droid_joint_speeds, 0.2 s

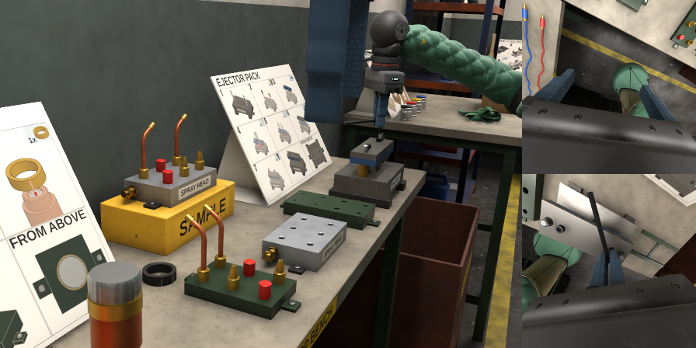R joints 115 84 -91 125 -74 107 15, 529 -471 166, 1 0 -100, 49 -87 0, 5. L joints 148 73 -109 115 -59 116 -133, 514 451 352, 0 0 -100, 0 -100 0, 110. Torso joints 506. Camera 465 835 403, 24 -93 -28, -96 -27 4

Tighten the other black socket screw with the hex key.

[0.39, -0.04, -0.33, -0.01, 0.14, -0.13, -0.42, 1.00, 0.00, 0.00, 0.00, 0.00, 0.00, 0.00, 0.00, 0.00, 0.000]
